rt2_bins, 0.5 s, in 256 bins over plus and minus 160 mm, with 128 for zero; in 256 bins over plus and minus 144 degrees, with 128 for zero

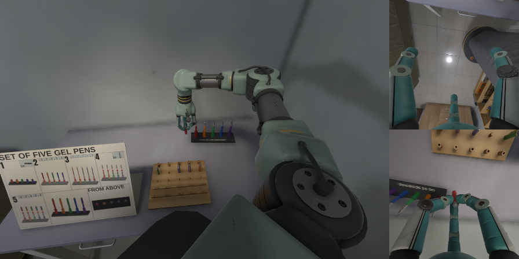R 513 -428 172, 0 0 -100, 90 45 0, 6, tips 0 -10 146, 10 6 146, -10 6 146. L 359 268 370, 0 1 -100, 0 -100 -1, 142, tips 0 82 147, 71 -41 147, -71 -41 147. Base. Head -45 42. Camera 85 -60 667, 52 -52 -67, -71 -71 0

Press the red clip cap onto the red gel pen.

0 147 68 152 128 128 85 255 128 128 128 128 128 128 128 128 128 128 128 128 128 128 128 0 128 128 128 128 128 128 128 128 128 128 128 128 128 128
